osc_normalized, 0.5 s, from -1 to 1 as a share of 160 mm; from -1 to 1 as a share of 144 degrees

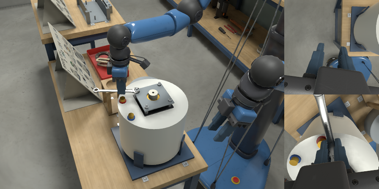R 624 -145 1003, 1 0 -100, -56 -83 -1, 13. L 518 228 1082, 36 -12 -93, -32 -95 0, 30. Base. Camera 955 526 1691, -38 -61 -69, -85 52 1

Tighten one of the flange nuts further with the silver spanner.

[-0.017, -0.023, 0.000, -0.001, -0.001, -0.028, 1.00, 0.000, 0.000, 0.000, 0.000, 0.000, 0.000, 0.37, 0.000, 0.000, 0.000]
